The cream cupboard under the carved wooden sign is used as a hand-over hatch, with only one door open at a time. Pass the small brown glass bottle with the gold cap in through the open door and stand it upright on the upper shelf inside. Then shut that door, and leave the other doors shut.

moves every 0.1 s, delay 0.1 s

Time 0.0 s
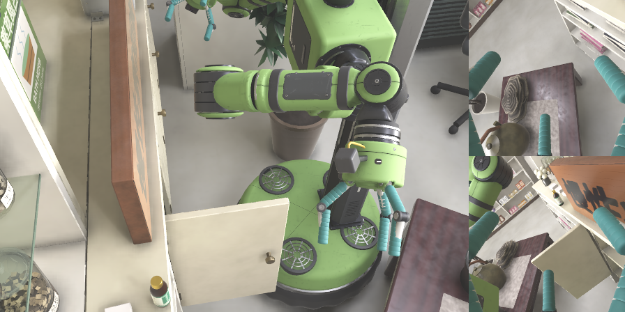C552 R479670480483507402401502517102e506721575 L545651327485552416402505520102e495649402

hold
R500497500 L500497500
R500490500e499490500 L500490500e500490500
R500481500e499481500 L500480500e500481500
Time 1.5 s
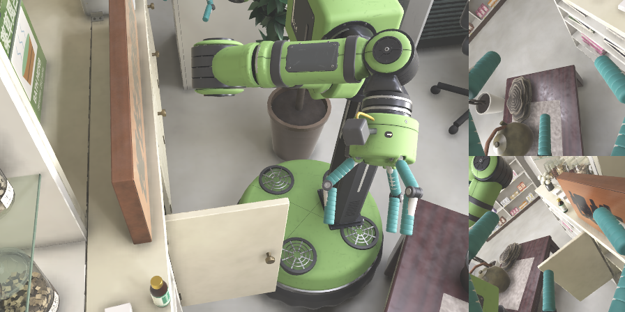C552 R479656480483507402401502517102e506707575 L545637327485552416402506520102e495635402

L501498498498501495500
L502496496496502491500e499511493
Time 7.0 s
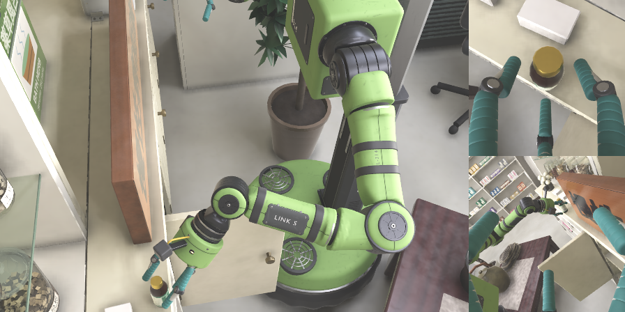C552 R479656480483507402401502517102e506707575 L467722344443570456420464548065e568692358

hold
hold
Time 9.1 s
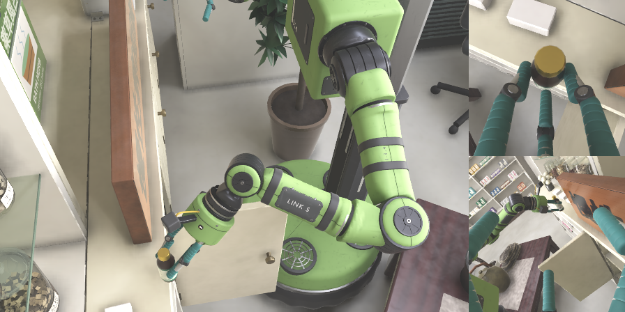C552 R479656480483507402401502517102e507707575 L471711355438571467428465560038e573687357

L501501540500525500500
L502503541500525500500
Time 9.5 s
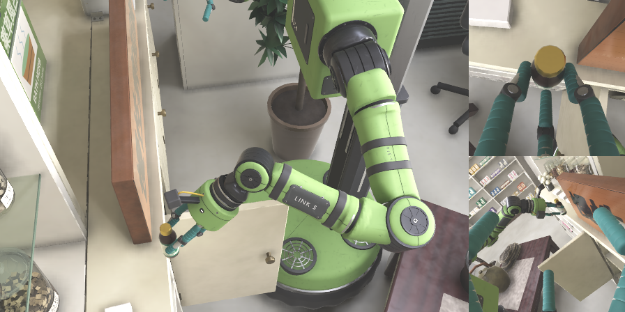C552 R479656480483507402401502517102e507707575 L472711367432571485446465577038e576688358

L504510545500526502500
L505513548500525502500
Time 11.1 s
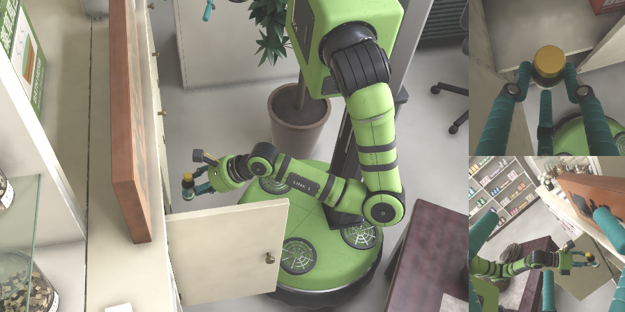C552 R479656480483507402401502517102e506707575 L474757426425565510479462590038e583726396

L472560518500483497500
L464555511500484496500
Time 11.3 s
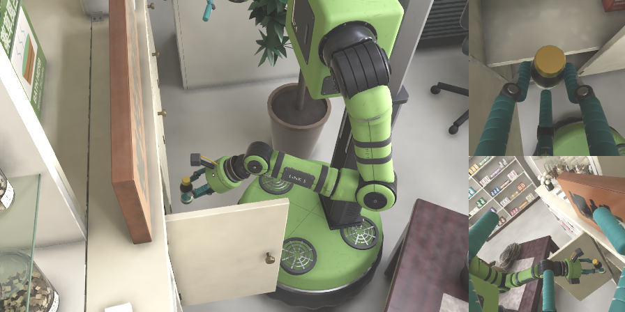C552 R479656480483507402401502517102e506707575 L472767430425566503470462588038e582731409

L461544505500487496500
L462533500500490497500
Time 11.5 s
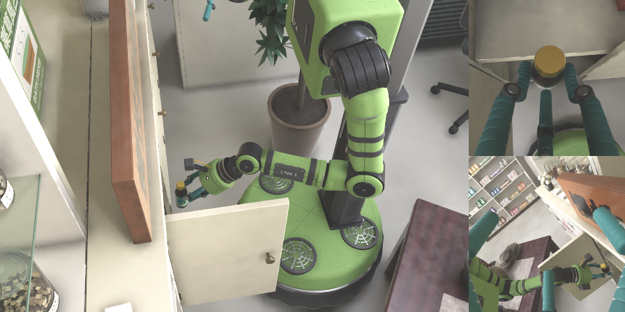C552 R479656480483507402401502517102e506707575 L465778433426567495460463584038e573735422

L473520498
hold
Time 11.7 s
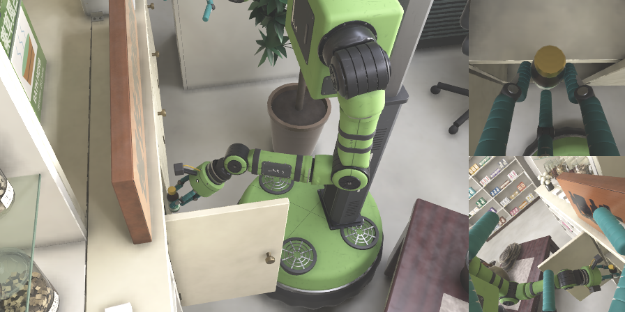C552 R479656480483507402401502517102e506707575 L459784433428569491455464582038e567735425

hold
hold
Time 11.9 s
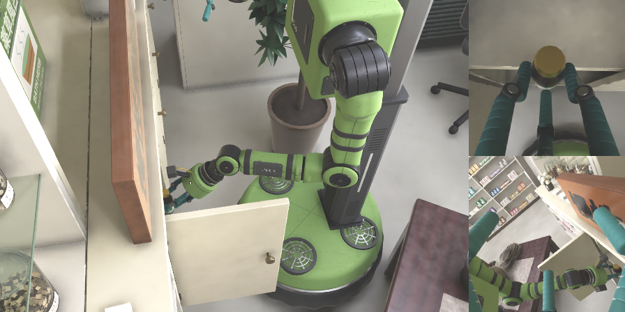C552 R479656480483507402401502517102e507707575 L457785433428569490454464581038e566735426

hold
hold
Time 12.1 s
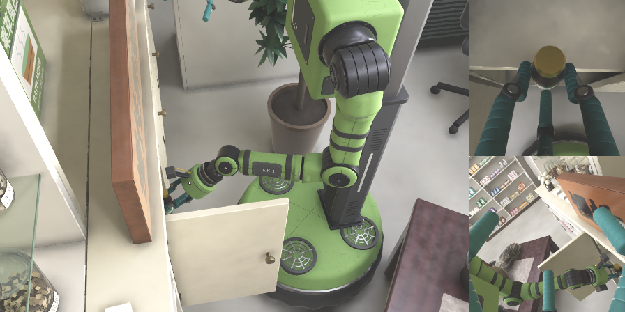C552 R479656480483507402401502517102e507707575 L457785433428569490454464581038e566735426

hold
L500500499
L500500498
hold
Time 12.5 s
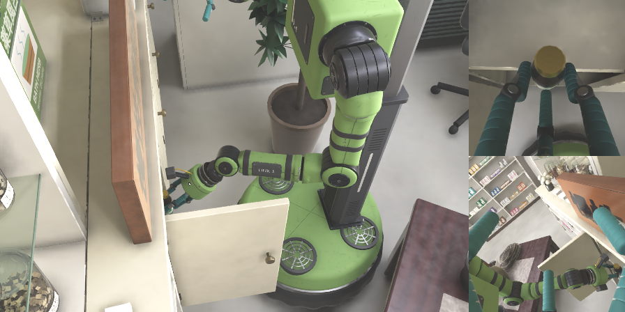C552 R479656480483507402401502517102e507707575 L457785433428569490454464581038e566735426

hold
hold
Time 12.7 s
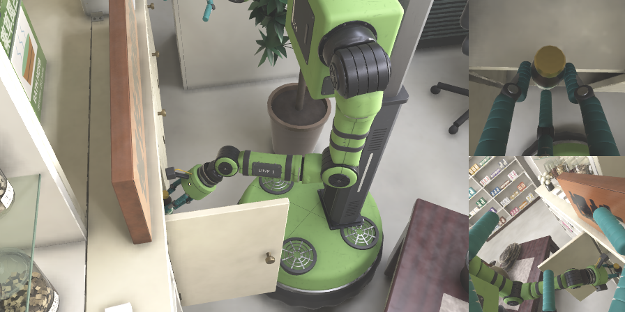C552 R479656480483507402401502517102e507707575 L457785432428569490454464581038e566735425

hold
L489504499500498499500
L478508497500497499500e476500508
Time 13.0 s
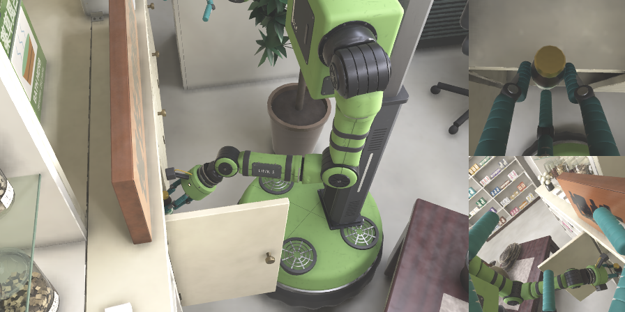C552 R479656480483507402401502517102e507707575 L457785432428569490454464581038e566735425

L465509495e463499508
L460508494
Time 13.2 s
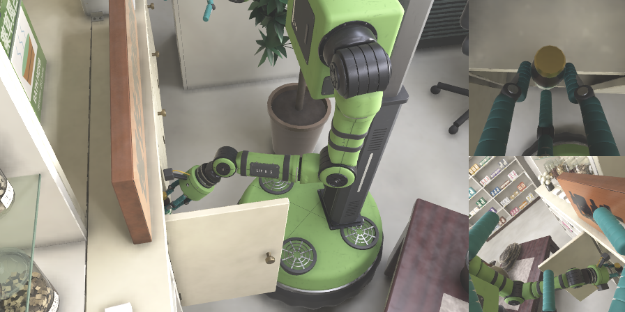C552 R479656480483507402401502517102e507707575 L454786432429569489452464580038e563735426

L460507493500499500500
L465507494
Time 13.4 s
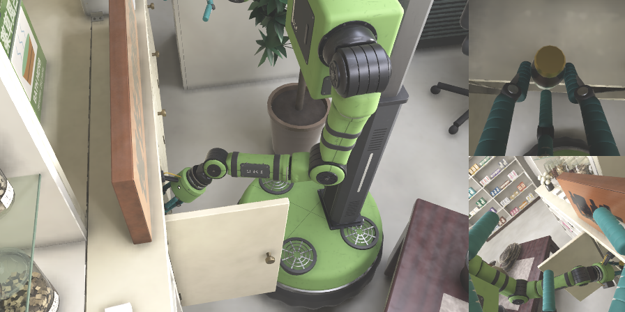C552 R479656480483507402401502517102e506707575 L448788431429569488451464580038e557735427

L473509495
L481510497
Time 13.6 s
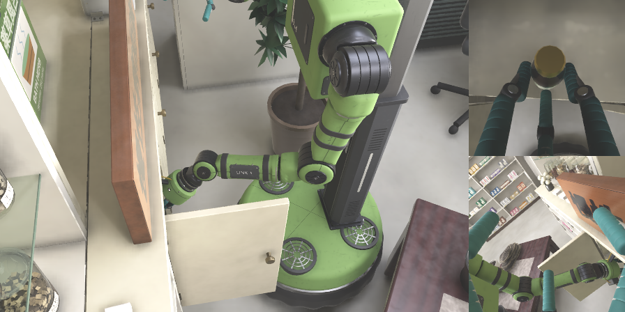C552 R479656480483507402401502517102e507707575 L442789430429570487451464580038e550734427

L489511498
L494510499
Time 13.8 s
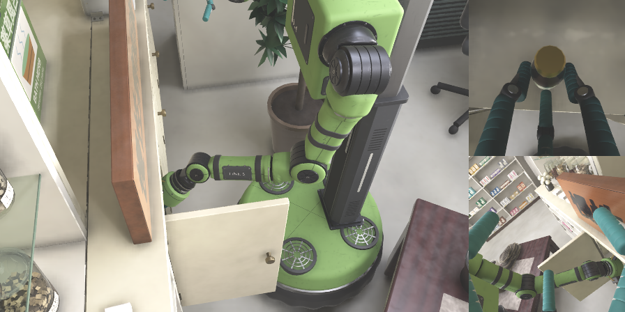C552 R479656480483507402401502517102e507707575 L438791429429570487451464579038e545733427

L498507499
hold
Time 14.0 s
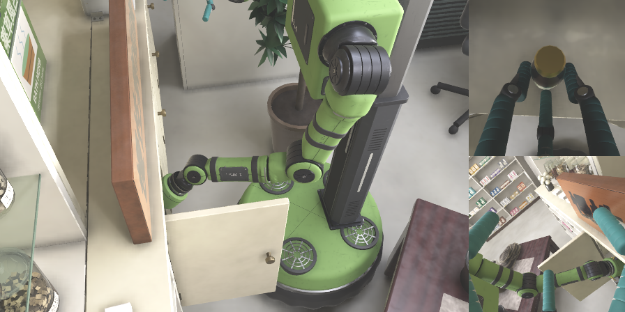C552 R479656480483507402401502517102e507707575 L437793429429570487451464579038e544733427

hold
hold
